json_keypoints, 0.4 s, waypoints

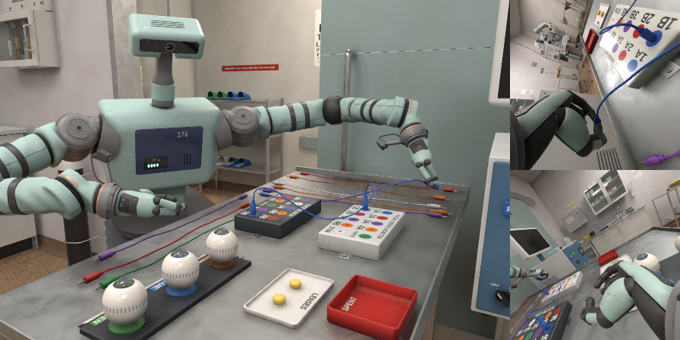R 492 -84 970, -21 95 -21, 98 21 -5, 10, tips 15 23 91, 15 55 91, 5 37 62. L 600 495 954, 29 34 -90, -76 65 0, 1, tips 14 -29 90, 16 -48 92, 5 -38 53. Base. Camera 1209 -302 1194, -86 46 -21, 47 88 0
{"right": {"points": [517.7, -198.3, 994.8, 477.4, -86.9, 970.6, 507.1, -80.6, 969.1], "thumb": [14.5, 23.0, 90.6], "index": [14.9, 55.3, 91.1], "middle": [5.2, 36.7, 62.1]}, "left": {"points": [564.7, 454.3, 1061.2, 591.6, 501.4, 953.7, 607.7, 487.6, 953.7], "thumb": [14.4, -29.2, 90.3], "index": [15.7, -48.4, 91.8], "middle": [5.3, -37.6, 52.8]}, "base": [0.0, 0.0, 0.000]}

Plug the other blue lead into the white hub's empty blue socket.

{"right": {"points": [517.5, -198.5, 994.9, 477.5, -87.0, 970.8, 506.6, -80.8, 969.3], "thumb": [14.6, 22.7, 90.6], "index": [14.9, 55.3, 91.0], "middle": [5.2, 36.8, 61.4]}, "left": {"points": [588.6, 456.8, 1117.8, 586.3, 475.2, 998.8, 604.6, 467.0, 998.9], "thumb": [16.8, -46.7, 79.7], "index": [18.7, -32.5, 80.7], "middle": [5.4, -37.6, 52.7]}, "base": [0.0, -0.1, 0.000]}
